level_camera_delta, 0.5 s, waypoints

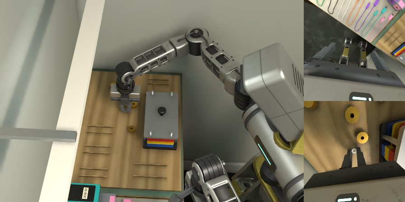R -55 1251 1015, 0 100 0, 100 0 -4, 15. L 164 1028 487, 0 100 0, -31 0 95, 110. Base. Camera 2103, 3 76 65, 100 -4 0

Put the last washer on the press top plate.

R536438465500484499486 L500500500 B500500500
